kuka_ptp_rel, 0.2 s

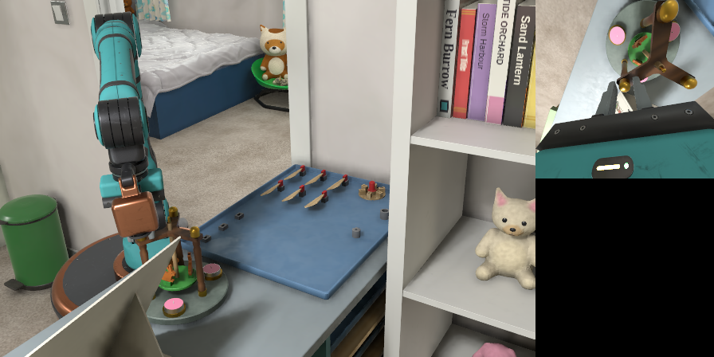R joints 45 7 93 0 80 2, 529 -469 949, 0 0 -100, 73 69 0, 28. Camera 1266 -1148 1494, -49 76 -42, 85 52 -6

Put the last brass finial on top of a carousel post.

PTP_REL {A1 -0.02, A2 -0.06, A3 0.03, A4 0.00, A5 0.02, A6 0.02}
GRIP(31.3)
